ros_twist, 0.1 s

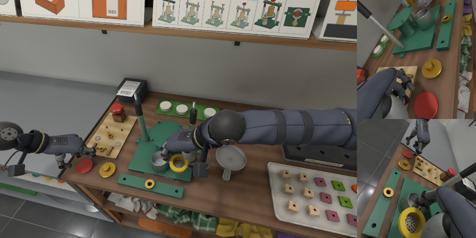R 390 38 106, 0 -1 -100, 32 95 -1, 51, tips 15 13 124, 24 79 125, 6 78 125, -10 42 56, -22 42 51. L 388 381 35, 0 1 -100, -57 82 1, 35, tips 15 -13 113, 15 -81 113, 6 -44 74, -10 -41 66, -21 -40 59. Base. Camera 130 9 572, 68 8 -73, 11 -99 0

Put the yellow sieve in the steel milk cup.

right_twist: {linear: {x: 0.065, y: 0.174, z: -0.016}, angular: {x: 0.04, y: -0.02, z: 0.12}}
right_gripper: {position: 0.036}
right_thumb: {thumb_x: 0.000, thumb_y: 0.000, thumb_z: 0.000}
right_index: {index_x: 0.000, index_y: 0.000, index_z: 0.000}
right_middle: {middle_x: 0.000, middle_y: 0.000, middle_z: 0.000}
right_ring: {ring_x: 0.000, ring_y: 0.000, ring_z: 0.000}
right_little: {little_x: 0.000, little_y: 0.000, little_z: 0.000}
left_twist: {linear: {x: 0.000, y: 0.000, z: 0.000}, angular: {x: 0.00, y: 0.00, z: 0.00}}
left_gripper: {position: 0.035}
left_thumb: {thumb_x: 0.000, thumb_y: 0.000, thumb_z: 0.000}
left_index: {index_x: 0.000, index_y: 0.000, index_z: 0.000}
left_middle: {middle_x: 0.000, middle_y: 0.000, middle_z: 0.000}
left_ring: {ring_x: 0.000, ring_y: 0.000, ring_z: 0.000}
left_little: {little_x: 0.000, little_y: 0.000, little_z: 0.000}
cmd_vel: {linear: {x: 0.000, y: 0.000}, angular: {z: 0.00}}
